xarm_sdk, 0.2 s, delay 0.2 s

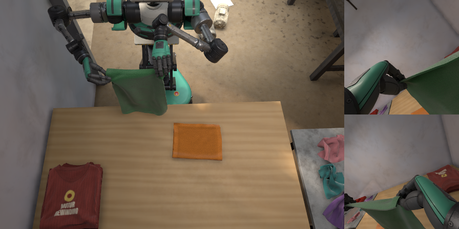R 511 -199 1216, 25 91 -34, 97 -23 10, 0, tips 14 37 125, 22 51 126, 4 50 126, -13 47 122, -28 49 110. L 511 33 1253, 59 7 -81, -81 6 -58, 0, tips 16 -39 125, 22 -54 127, 4 -54 127, -13 -47 122, -28 -49 109. Base. Camera 1113 79 2176, -40 1 -92, 2 100 0
right.set_servo_cartesian([510.5, -198.5, 1216.2, 164.1, -69.4, 91.5])
right.set_gripper_position(0)
right.move_thumb(13.6, 37.3, 125.3)
right.move_index(21.7, 50.9, 125.8)
right.move_middle(3.5, 49.9, 126.1)
right.move_ring(-12.7, 47.3, 121.8)
right.move_little(-27.8, 49.2, 109.6)
left.set_servo_cartesian([510.8, 33.3, 1253.0, -144.1, 5.3, -90.4])
left.set_gripper_position(1)
left.move_thumb(15.8, -38.9, 125.4)
left.move_index(21.9, -53.8, 126.6)
left.move_middle(4.1, -54.2, 127.0)
left.move_ring(-12.8, -46.7, 122.0)
left.move_little(-27.7, -49.1, 109.4)
base.move(0.0, 0.0, 0.0)

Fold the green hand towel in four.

right.set_servo_cartesian([510.9, -198.6, 1216.1, 164.1, -69.4, 91.5])
right.move_thumb(16.5, 56.0, 118.4)
right.move_index(20.2, 40.6, 122.1)
right.move_middle(4.3, 44.8, 123.8)
right.move_ring(-12.7, 48.0, 121.7)
right.move_little(-27.6, 49.6, 109.6)
left.set_servo_cartesian([511.1, 33.5, 1253.0, -144.1, 5.3, -90.4])
left.set_gripper_position(0)
left.move_thumb(16.4, -57.5, 118.8)
left.move_index(20.3, -41.3, 121.9)
left.move_middle(4.8, -45.7, 123.5)
left.move_ring(-12.8, -46.6, 122.0)
left.move_little(-27.6, -49.1, 109.4)
base.move(-40.8, 0.0, 0.1)
